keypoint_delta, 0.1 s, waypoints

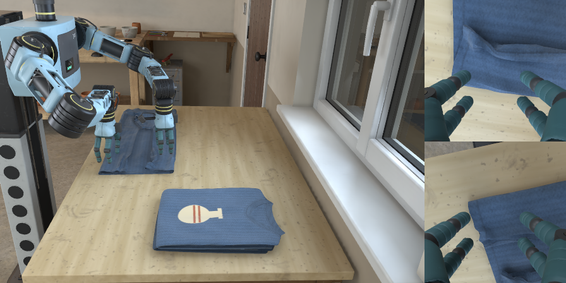R -349 607 1197, -1 100 0, 12 0 99, 58, tips 19 -37 131, 19 37 131, -19 37 131, -19 -37 131. L -156 595 1256, 0 100 0, -23 0 97, 58, tips 19 37 131, 19 -37 131, -19 -37 131, -19 37 131. Base. Camera 1450, 1 41 91, 100 -3 0

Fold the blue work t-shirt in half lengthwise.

R491504507512500495492500505t500499500i500501500m500500500r500499500 L503514472514500506488500493t500501500i500500500m500499500r500501500 B500500500
